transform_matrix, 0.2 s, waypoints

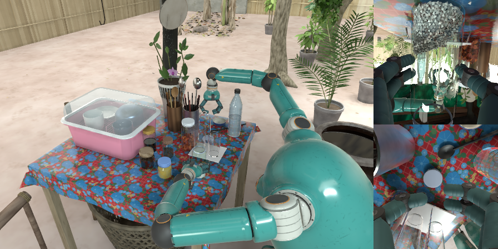R 553 -482 160, 2 0 -100, -86 -50 -2, 21, tips 0 -20 129, 12 18 131, -12 18 131. L 480 -136 79, 9 -95 -29, 100 9 0, 59, tips 0 38 145, 12 -38 147, -12 -38 147. Camera 94 817 886, 37 -78 -50, -91 -42 -1
right matrix: 0.503 -0.864 0.019 0.553 -0.864 -0.503 0.002 -0.482 0.007 -0.018 -1.000 0.160; gripper: 0.021; thumb: 0.000 -0.020 0.129; index: 0.012 0.018 0.131; middle: -0.012 0.018 0.131
left matrix: -0.027 0.996 0.090 0.480 0.290 0.094 -0.952 -0.136 -0.957 0.000 -0.291 0.079; gripper: 0.059; thumb: 0.000 0.038 0.145; index: 0.012 -0.038 0.147; middle: -0.012 -0.038 0.147

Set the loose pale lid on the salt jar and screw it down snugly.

right matrix: 0.574 -0.819 0.002 0.556 -0.819 -0.574 -0.005 -0.450 0.005 0.001 -1.000 0.112; thumb: 0.000 -0.020 0.130; middle: -0.012 0.018 0.130
left matrix: -0.028 0.996 0.089 0.480 0.288 0.093 -0.953 -0.136 -0.957 -0.001 -0.289 0.079; gripper: 0.045; thumb: 0.000 0.006 0.136; index: 0.012 -0.012 0.141; middle: -0.012 -0.013 0.141
